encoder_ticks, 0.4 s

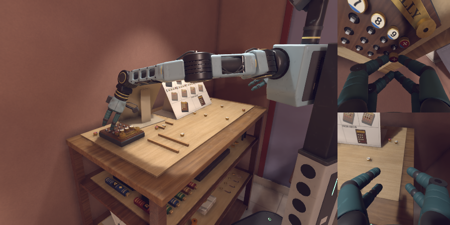R joints 104 84 -117 134 -124 30 -58, 481 -191 150, 65 46 -61, 58 -82 0, 49, tips 19 -32 131, 19 32 131, -19 32 131, -19 -32 131. L joints 67 94 -81 66 -102 57 137, 367 773 85, 17 42 -89, -93 37 0, 13, tips 19 14 130, 19 -15 130, -19 -4 131, -19 7 131. Torso joints 746. Base. Camera -474 876 418, 86 -40 -33, -42 -91 0
3231,3003,712,3575,639,2390,1383,49,19,-32,131,19,32,131,-19,32,131,-19,-32,131,2811,3116,1121,2795,884,2702,3607,13,19,14,130,19,-15,130,-19,-4,131,-19,7,131,746,0,0,2048

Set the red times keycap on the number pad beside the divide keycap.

3231,3003,712,3575,639,2390,1383,48,19,-32,131,19,32,131,-19,32,131,-19,-32,131,2806,3108,1117,2786,882,2697,3621,0,19,3,126,19,3,123,-19,14,120,-19,-10,121,746,0,0,2048
